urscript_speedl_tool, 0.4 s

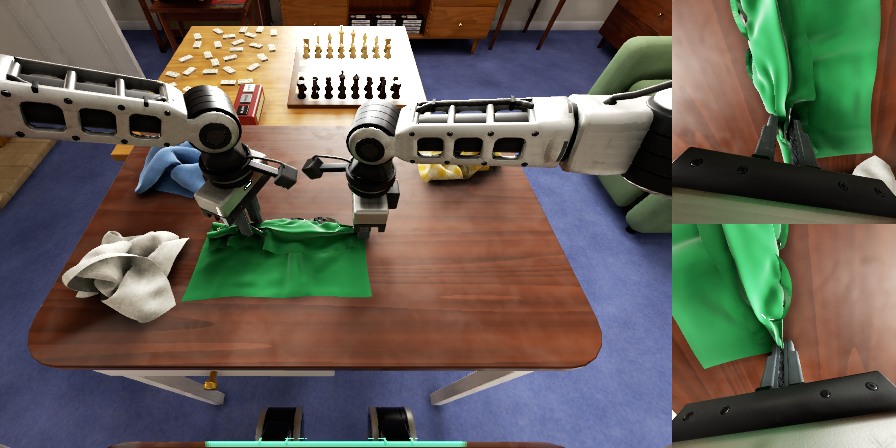R 49 448 308, 0 100 0, 0 0 100, 3. L -148 432 311, 0 100 0, -43 0 -90, 18. Base. Head 0 54. Camera 1262, 0 81 58, 100 0 0

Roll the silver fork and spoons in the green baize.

speedl(in_tool([0.000, 0.000, 0.000, 0.00, 0.00, 0.00]), a=5) # right
rq_move(242) # right
speedl(in_tool([-0.007, 0.002, -0.047, -0.01, 0.00, -0.36]), a=5) # left
rq_move(213) # left
set_base([0.000, 0.000, 0.000])
set_head([0.00, 0.00])
